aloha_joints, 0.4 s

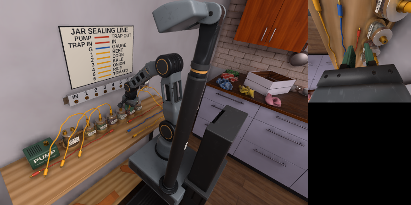R joints 5 10 125 -6 36 69, 440 -45 148, 16 -7 -99, 93 34 12, 26. Torso joints 541. Base. Camera -214 551 757, 51 -68 -53, -76 -65 10
[0.091, 0.173, 2.187, -0.097, 0.622, 1.210, 0.28, 0.541, 0.000, 0.000, 0.000]

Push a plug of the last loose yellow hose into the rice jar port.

[0.234, 0.187, 2.227, 0.367, 0.733, 0.805, 0.28, 0.541, 0.000, 0.000, 0.000]
